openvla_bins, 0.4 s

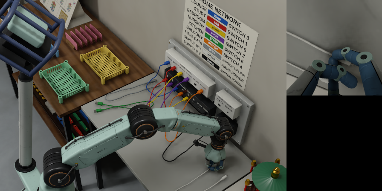R 300 322 1750, -8 74 66, 83 -32 46, 13, tips 0 28 102, 7 1 141, -7 2 141. Base. Camera 1465, 1 -72 -70

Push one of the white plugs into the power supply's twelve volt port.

128 128 128 128 128 128 39 128 128 128 120 122 120 137 122 120 128 128 128
